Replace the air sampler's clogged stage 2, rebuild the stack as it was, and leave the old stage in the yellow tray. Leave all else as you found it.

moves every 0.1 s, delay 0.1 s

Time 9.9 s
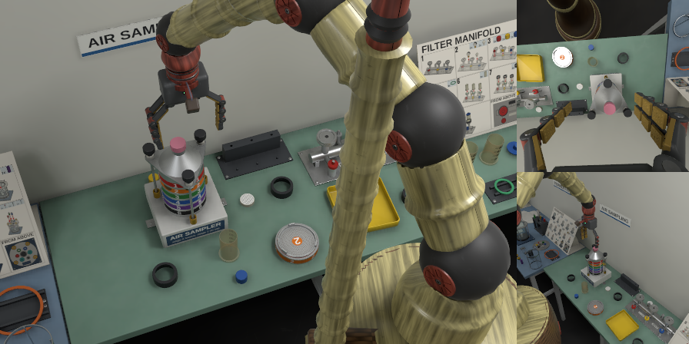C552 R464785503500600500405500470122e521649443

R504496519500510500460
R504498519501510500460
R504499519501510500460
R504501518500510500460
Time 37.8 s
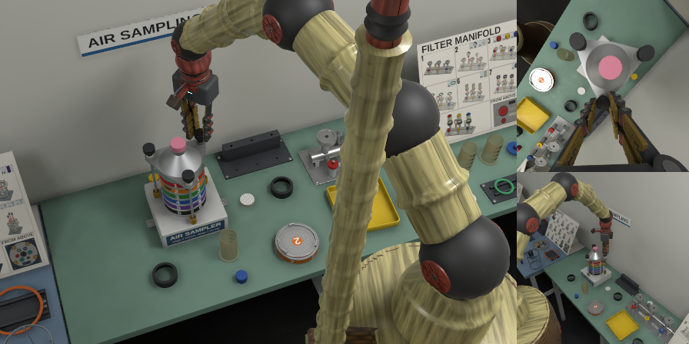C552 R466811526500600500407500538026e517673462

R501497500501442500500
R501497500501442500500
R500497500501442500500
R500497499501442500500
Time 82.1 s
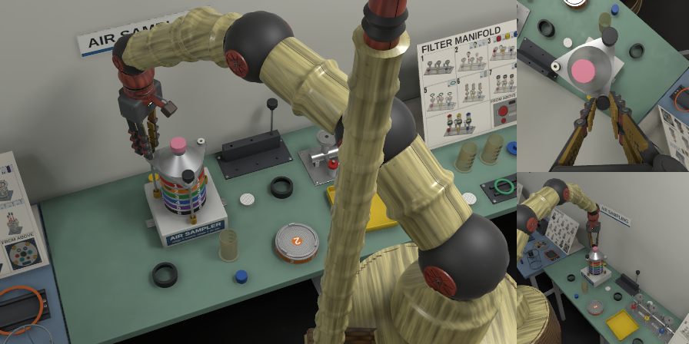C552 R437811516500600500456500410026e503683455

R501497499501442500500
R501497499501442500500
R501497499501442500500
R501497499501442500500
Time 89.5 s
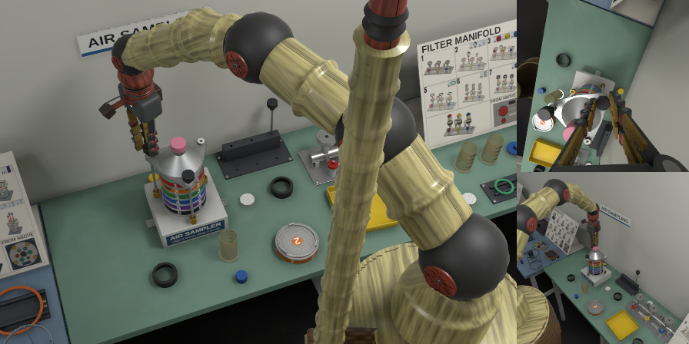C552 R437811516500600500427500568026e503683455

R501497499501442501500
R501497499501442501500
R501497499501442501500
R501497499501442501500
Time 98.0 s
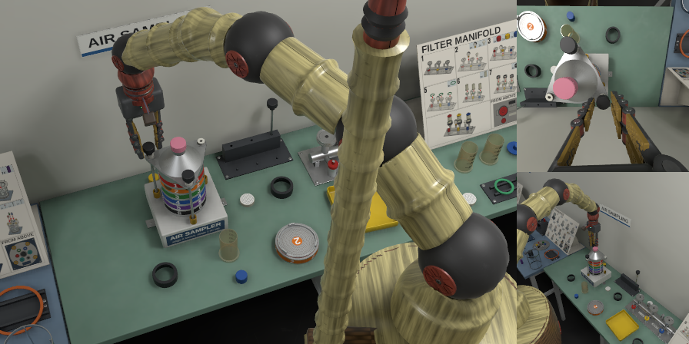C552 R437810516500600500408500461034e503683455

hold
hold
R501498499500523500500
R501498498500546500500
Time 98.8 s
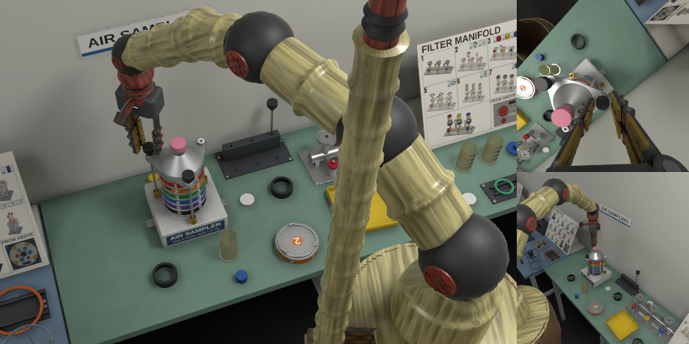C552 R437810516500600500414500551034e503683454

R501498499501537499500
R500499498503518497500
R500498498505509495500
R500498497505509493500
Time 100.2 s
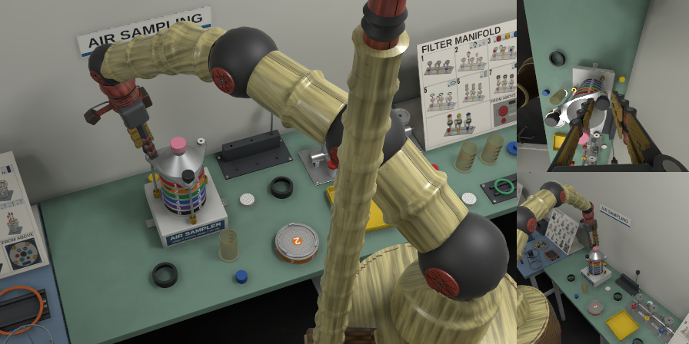C552 R437811515515598508450500586037e497687451

hold
hold
hold
hold
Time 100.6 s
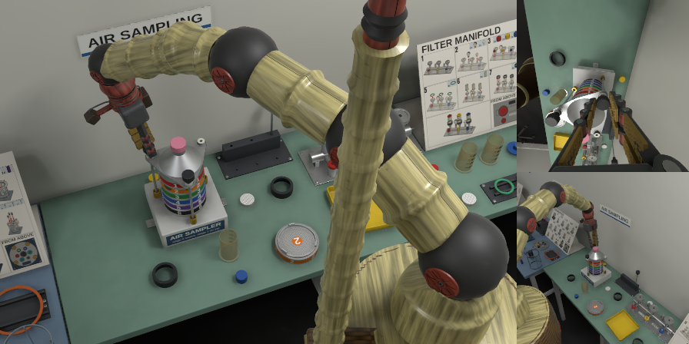C552 R437811515515598508450500586027e497687451

hold
hold
hold
R501498499501496501500
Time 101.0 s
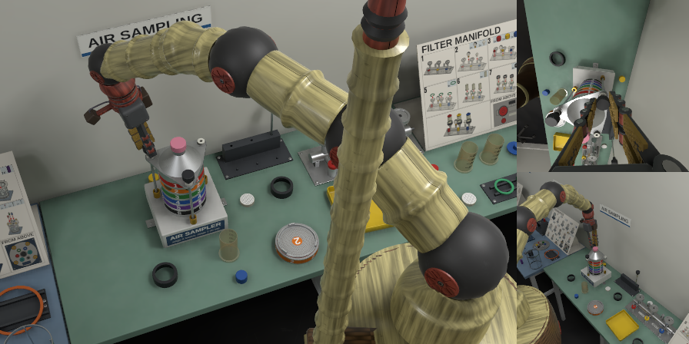C552 R437811515515598508450500586026e497687451

R502498498501488501500
R502498498501482500500
R502498498501481500500
R502498498500481500500
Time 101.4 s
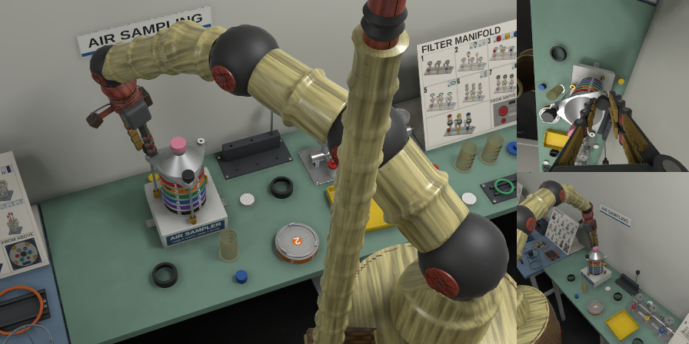C552 R437811515514598511438500578026e498686450

R502498498500481500500
R502498498501480500500
R502498498500481500500
R501498498500481500500
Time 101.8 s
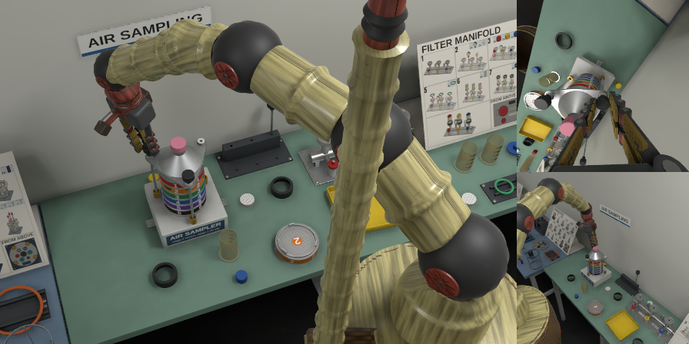C552 R437811515510598514418500558026e499683449

R502498499500481501500
R502498499500481501500
R502498499501481500500
R501498498501481500500
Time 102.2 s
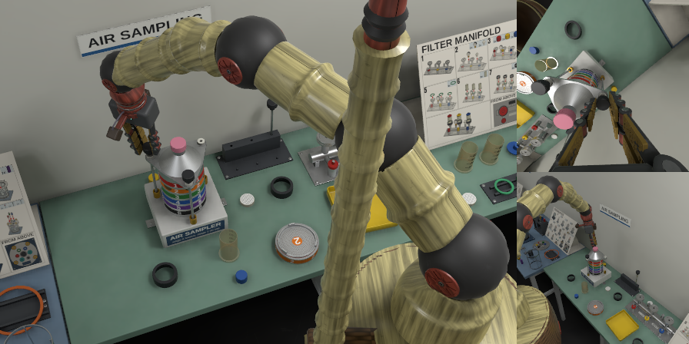C552 R437811515506599516406500534026e500680449

R501498498500481500500
R501498499500481500500
R502498499500481501500
R502498499500481501500
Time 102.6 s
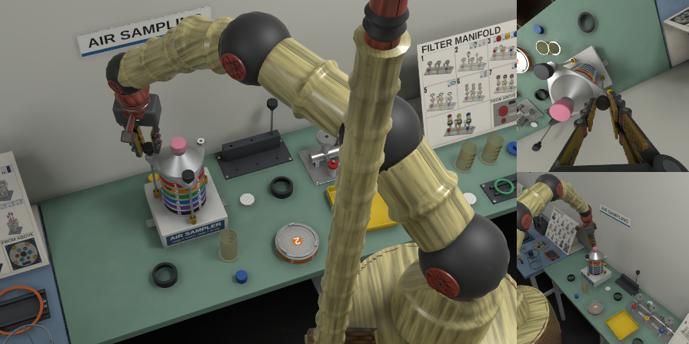C552 R437811515501598517400500506026e502678449

R502498499500481500500
R501498499500481500500
R501498499501481500500
R501498499501485500500
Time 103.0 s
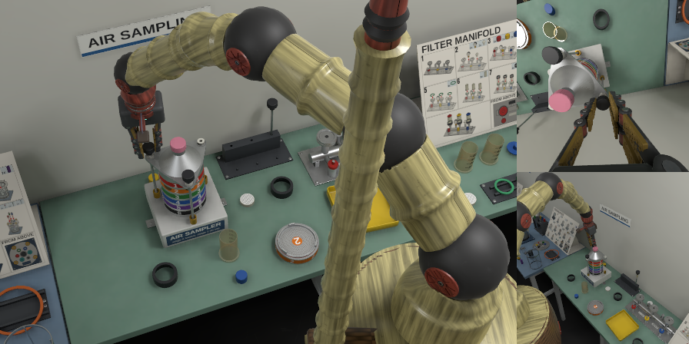C552 R437811515496599517403500475026e504675449

R501498499500492500500
hold
hold
hold
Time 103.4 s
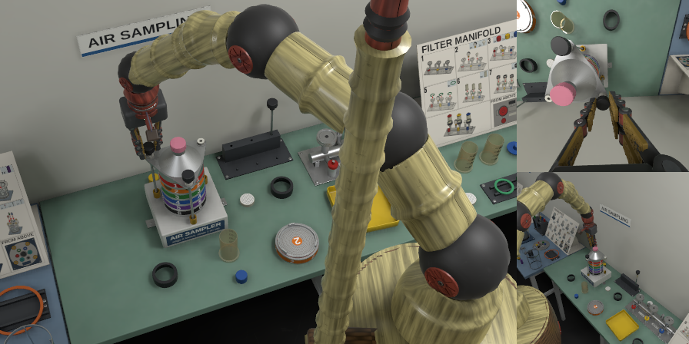C552 R437811515494599516406500465026e504675449

R501488498
R501477498
R501466499
R502461499
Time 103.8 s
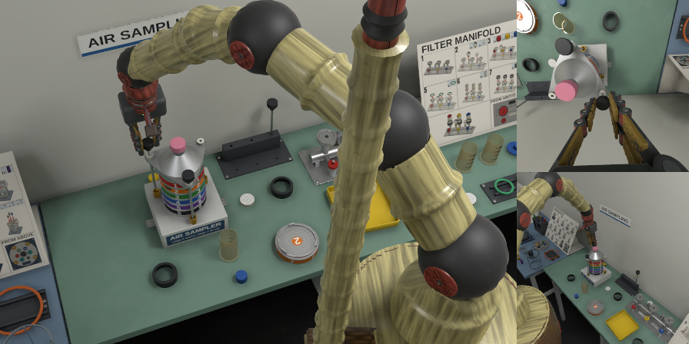C552 R437805515494598516406500465026e505672448

R502458499
R502459498
R501459499
R501459499
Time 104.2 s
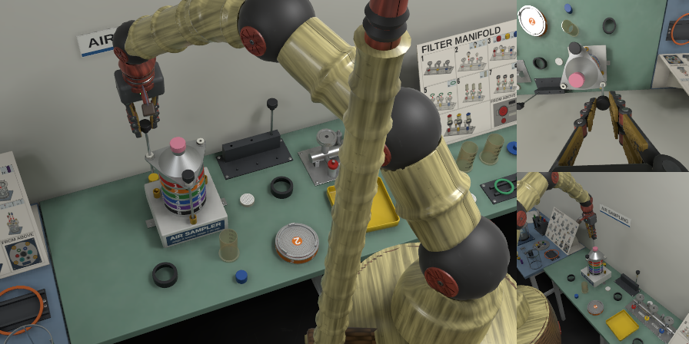C552 R438789515494598516406500465026e509663445

R501460499
R502460499
R502458499
R504458501
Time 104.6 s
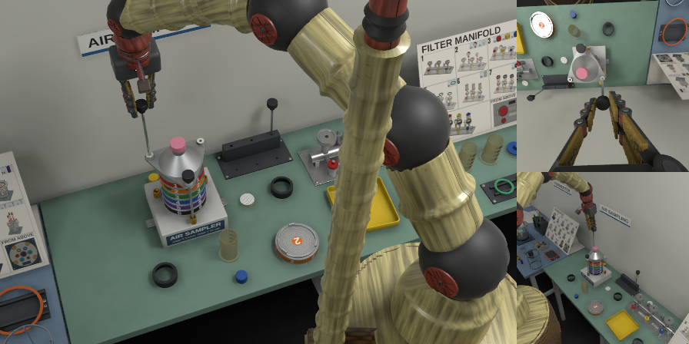C552 R437773515494598516406500465026e512655442

R510467506
R518478512
R528497520
R534511525
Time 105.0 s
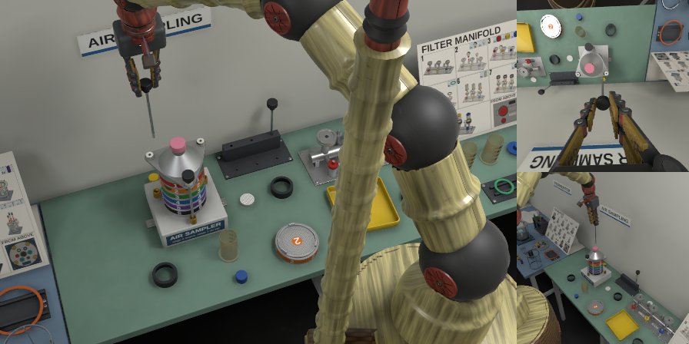C552 R442761519494598516406500465026e517649441

R538522528
R538524529
R539524528
R539524527
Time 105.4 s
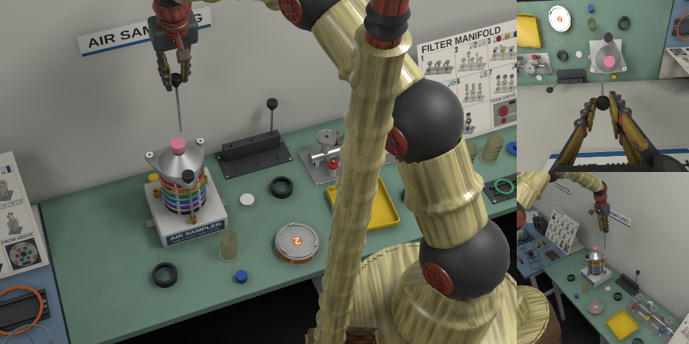C552 R457771531494599516406500465026e522652448

R539524528
R539524528
R538524529
R538524529
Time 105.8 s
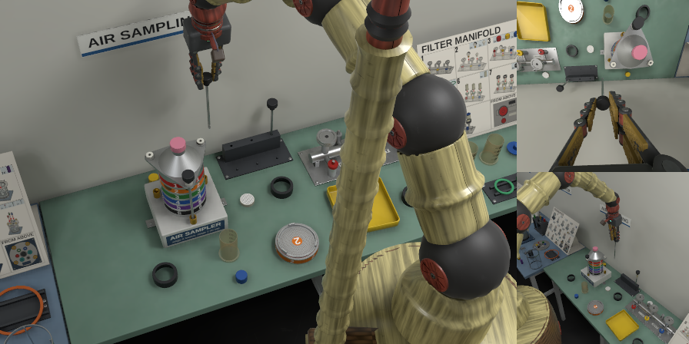C552 R473782544494599515406499465026e528657456

R538524529
R539524528
R537524526
R534524524
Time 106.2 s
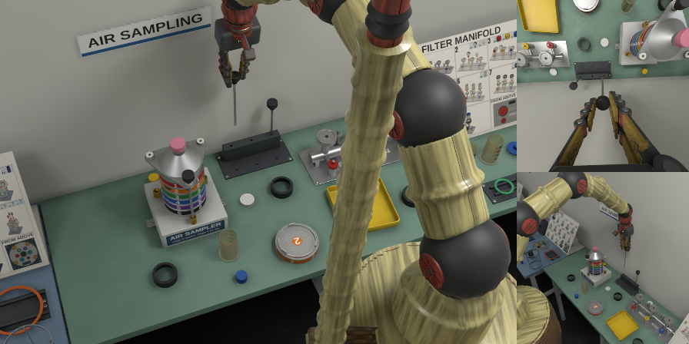C552 R489793556494599515406499465026e534665466

R523526516
R512528508
R504523501
R501515499
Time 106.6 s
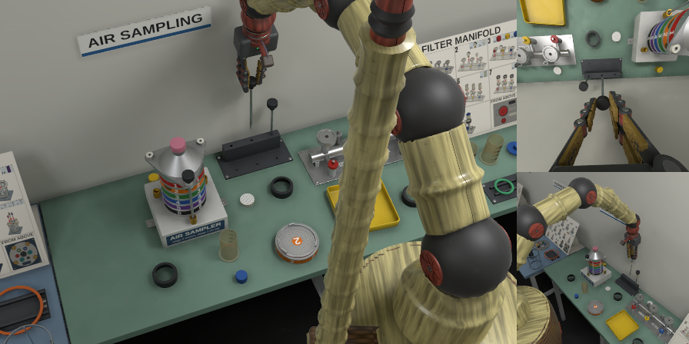C552 R497805563494599515406500465026e537673473

R501505498
hold
hold
hold
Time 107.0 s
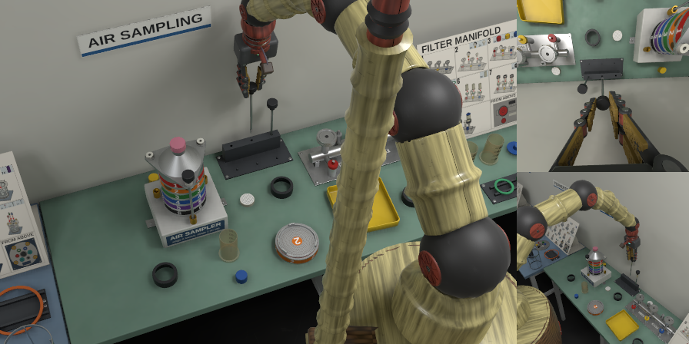C552 R497808563494599516406500465026e537676474

hold
hold
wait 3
R501504499
R501511499501500500500
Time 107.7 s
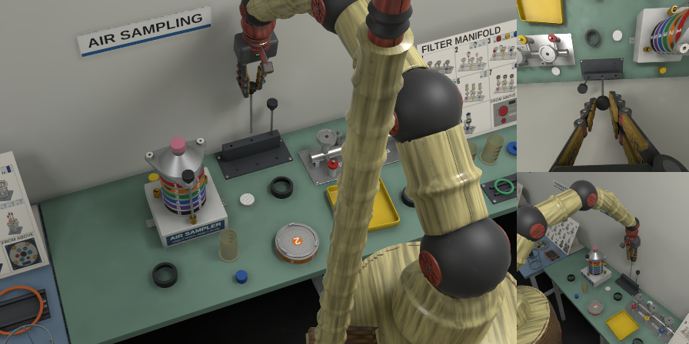C552 R497808563494599516406500465026e537676474

R501514498
R501512499
R502509498
R502508498
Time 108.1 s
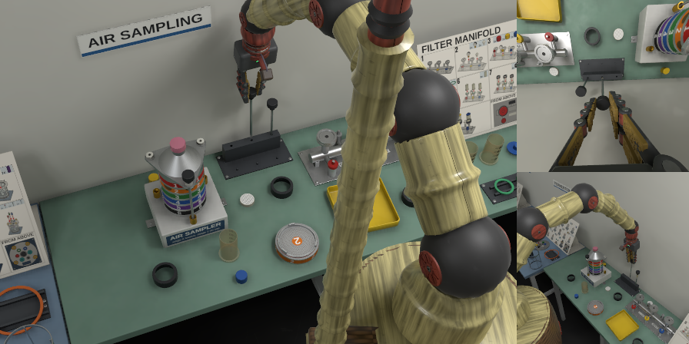C552 R497814563494598517406500465026e536680475

R501505499
R501505499
hold
R501500498
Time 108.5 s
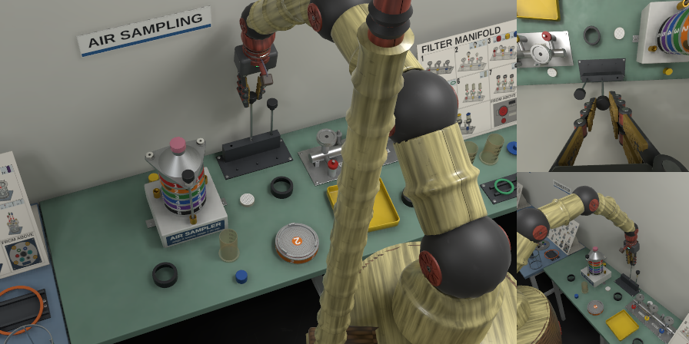C552 R497818563494598517406500465026e536682476

hold
hold
R502505498
R502513499
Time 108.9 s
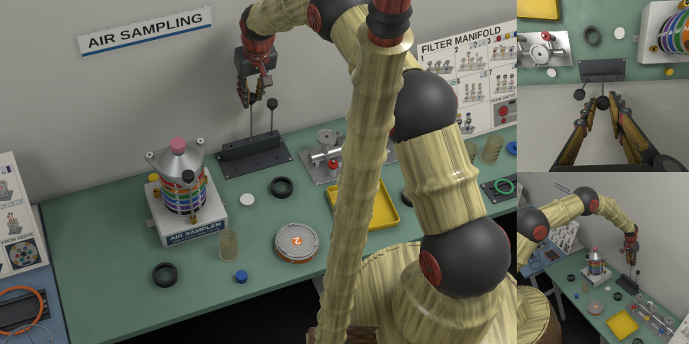C552 R497818563494598517406500465026e536682476

R501519499
R501517500
R501513498
R501508498
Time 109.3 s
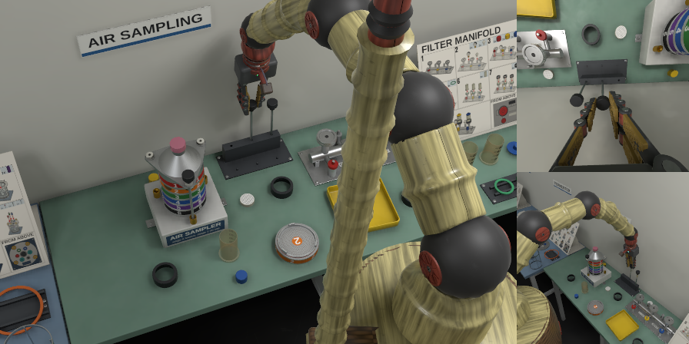C552 R497825563494598516406500465026e535688478

R501503498
hold
hold
R501498499500500500513
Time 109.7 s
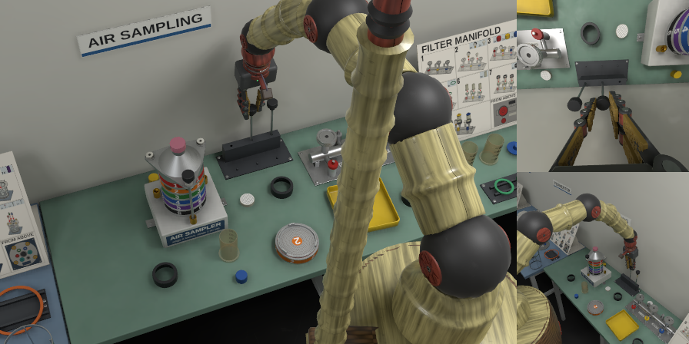C552 R497828563494598517406500465026e535690478

hold
hold
hold
hold
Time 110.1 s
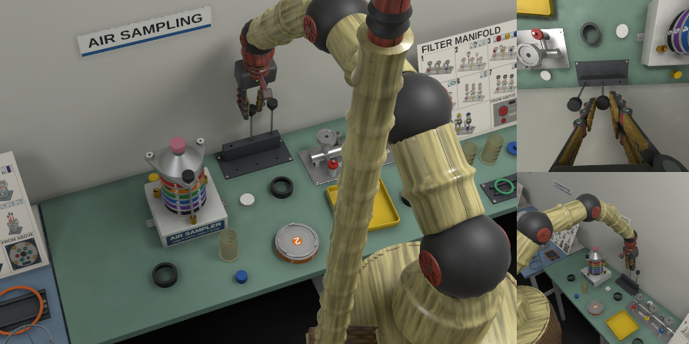C552 R497828563494598517406500465030e535690478

hold
hold
hold
hold
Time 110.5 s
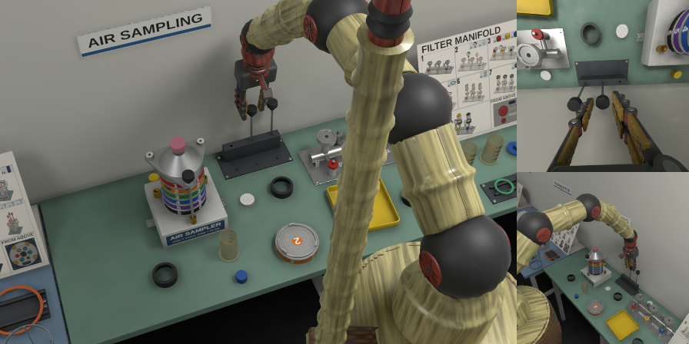C552 R497828563494598517406500465039e535690478

hold
hold
R501487498
R501476498500500500503
R500460496500501500500
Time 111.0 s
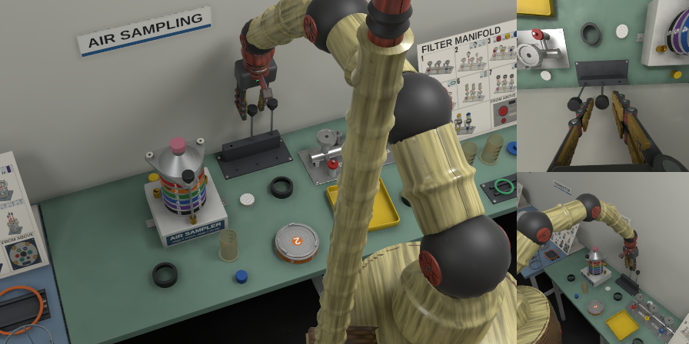C552 R497827563494598517406500465039e535689478

R498453491499503500500
R492450482499507500500
R487456471498511499500
R481463463497514499500
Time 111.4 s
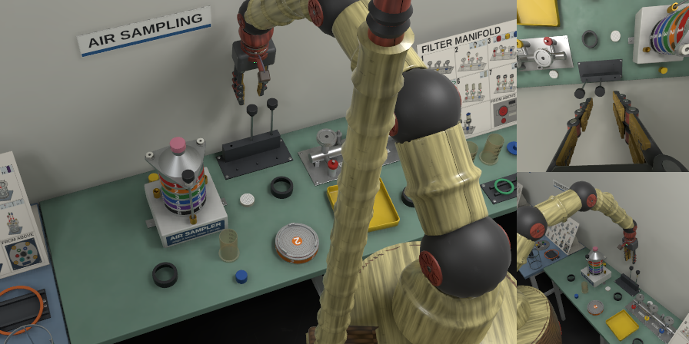C552 R495810559495598517405500470042e535675472

R478468459496515499500
R478472456496516500500
R479472455496517500500
R479472455496517500500
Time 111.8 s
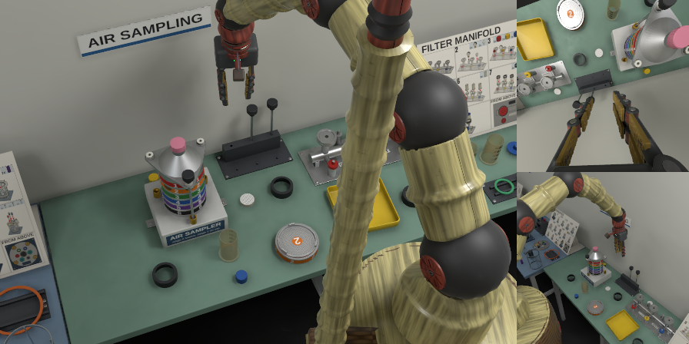C552 R487797543499599513400500490042e531662462

R478472455495517500500
R478472455495517501500
R477472456496517501500
R478474454496517501500
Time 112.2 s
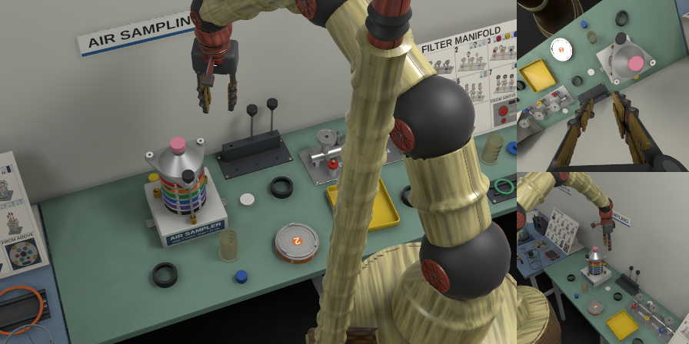C552 R477785525501600509401500515042e528653451

R477479453496517501500
R477490454496517501500
R478505457496516502500
R483524466496513502500
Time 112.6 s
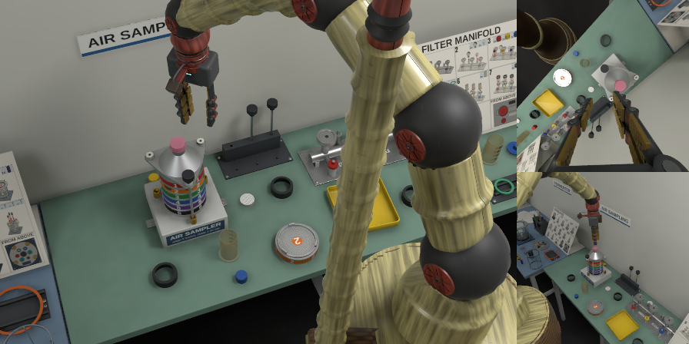C552 R468778507501600504408500538042e525646441

R489539476497510501500
R495549486
R498551493499502501500
R500545497500501501500
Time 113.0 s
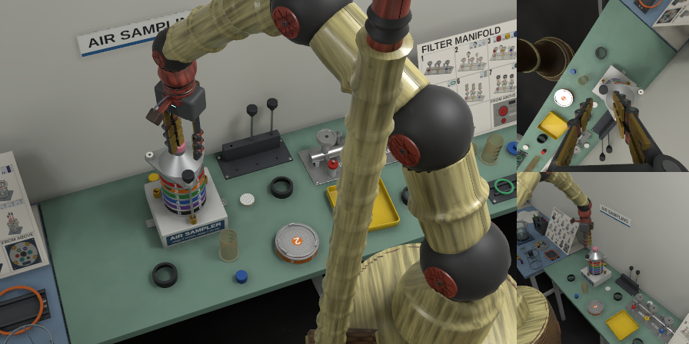C552 R462792496501600500414501551042e519653441

R502537498
R502525498
R502516498
R501507499
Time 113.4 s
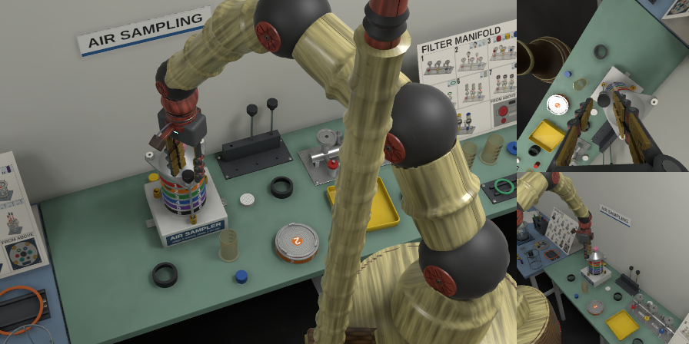C552 R462809495501600500415501552042e514662445

hold
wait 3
R501498499500500500476
hold
hold
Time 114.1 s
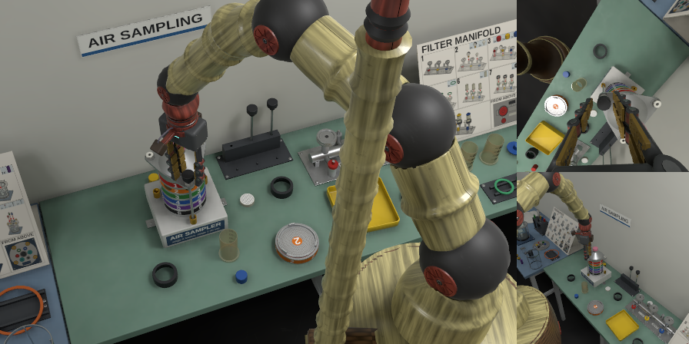C552 R462812496500600500414500552042e513664446

Re495500505
hold
hold
hold
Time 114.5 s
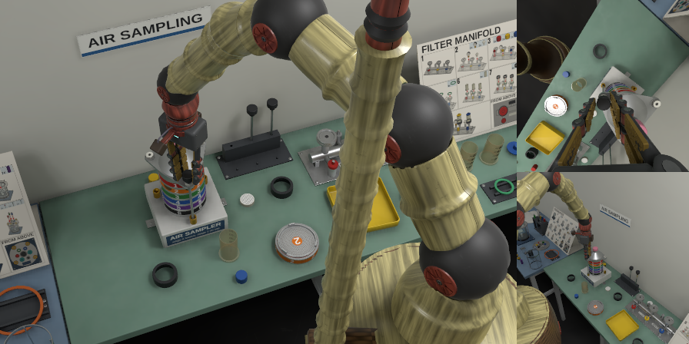C552 R461811496500600500414500552028e513663446

hold
hold
hold
R502498498500497500500
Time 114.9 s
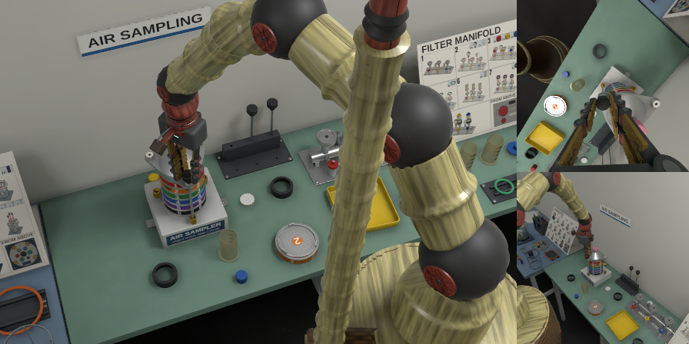C552 R461811496500600500414500552026e513663446

R502498498500478500490
R502498498500458500500
R502498498500447500500
R502498498500445500500
